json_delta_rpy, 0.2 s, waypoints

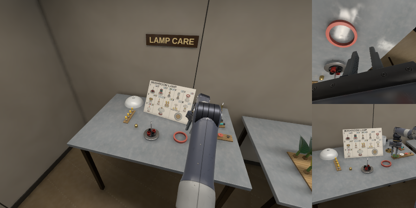R 508 -352 130, -10 37 -92, -99 -11 6, 29. Base. Head -25 34. Camera 22 115 776, 75 -34 -56, -42 -91 0

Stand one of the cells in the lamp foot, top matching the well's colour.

{"arm": {"position": {"x": 34.9, "y": 3.3, "z": -13.2}, "rotation": {"roll": 2.0, "pitch": -2.7, "yaw": 6.0}}}
